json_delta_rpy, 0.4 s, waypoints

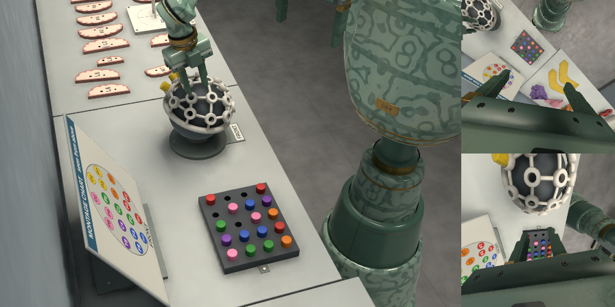R 350 -419 1077, -11 16 -98, -95 28 16, 37. L 405 -74 1413, 0 0 -100, 0 100 0, 110. Base. Camera 1180 427 1959, -55 -48 -69, -67 74 2

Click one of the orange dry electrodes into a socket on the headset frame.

{"right": {"position": {"x": 12.7, "y": 138.1, "z": -76.5}, "rotation": {"roll": -12.3, "pitch": 1.0, "yaw": -6.3}}, "left": {"position": {"x": 0.2, "y": -0.1, "z": -0.1}}, "base": {"forward": 0.0, "left": 0.2, "turn_left": 0.0}}
